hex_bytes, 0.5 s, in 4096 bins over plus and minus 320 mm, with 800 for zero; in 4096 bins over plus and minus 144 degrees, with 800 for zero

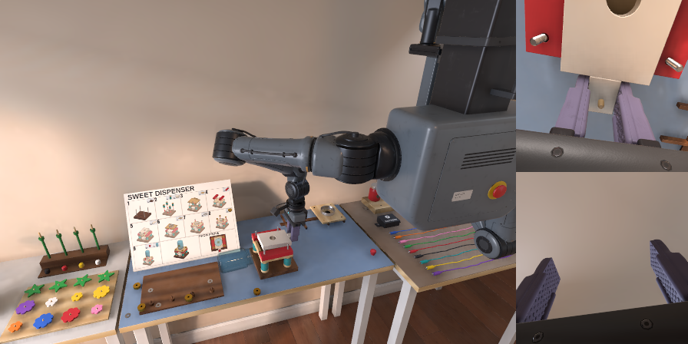R 598 373 1229, -27 -30 91, -87 49 -9, 94. L 117 736 925, -6 100 -2, -28 0 96, 27. Base. Camera 845, -1 44 90, 100 2 0

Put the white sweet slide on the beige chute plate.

8008008008008008000008037FB8348007EF800D23800800800
